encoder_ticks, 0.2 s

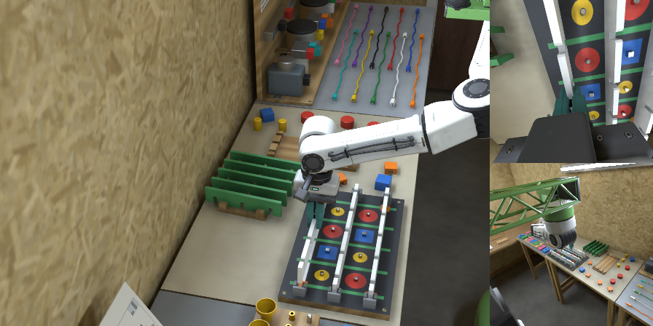R joints -89 78 107 80 -78 -71 94, 686 375 74, 0 5 -100, -100 -2 -1, 9. Torso joints 553. Base. Camera 474 1520 1081, 25 -77 -59, -96 -28 -4
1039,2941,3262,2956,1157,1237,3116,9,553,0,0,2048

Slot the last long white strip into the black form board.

1040,2928,3263,2942,1154,1241,3128,0,553,0,0,2048
